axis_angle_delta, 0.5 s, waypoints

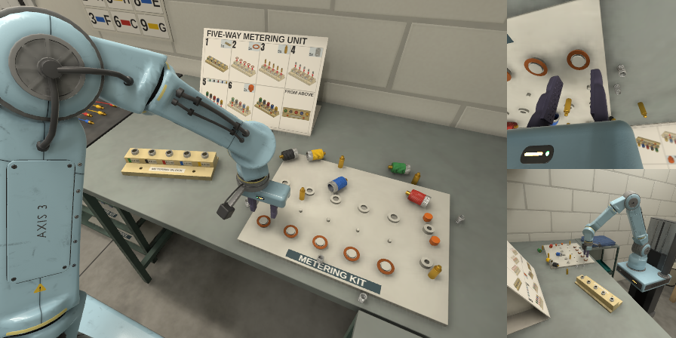R 483 -119 66, 1 -1 -100, 0 100 -1, 40. Base. Camera 118 -313 599, 63 33 -70, 42 -91 -5

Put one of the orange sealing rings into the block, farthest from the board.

position: -0.2 -0.2 -3.5; rotation: 0.46 0.89 0.00 1.1
base: 0.0 0.0 0.0
